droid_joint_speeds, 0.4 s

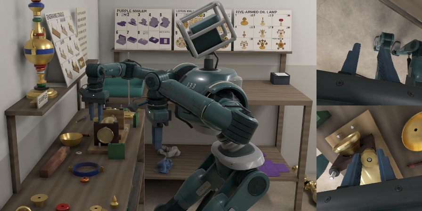R joints 97 44 -86 100 -83 98 -2, 466 -196 897, 0 1 -100, 85 -53 0, 28. L joints 105 78 -79 126 -72 109 -129, 321 321 951, -1 0 -100, 0 -100 0, 32. Torso joints 256. Base. Camera 638 1586 1420, -24 -94 -25, -97 24 1

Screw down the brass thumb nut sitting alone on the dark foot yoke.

[0.00, 0.00, 0.00, 0.00, 0.00, 0.00, 0.01, 0.61, 0.00, 0.00, 0.00, 0.00, 0.00, 0.00, 0.00, 0.71, 0.000, 0.000, 0.000, 0.000]
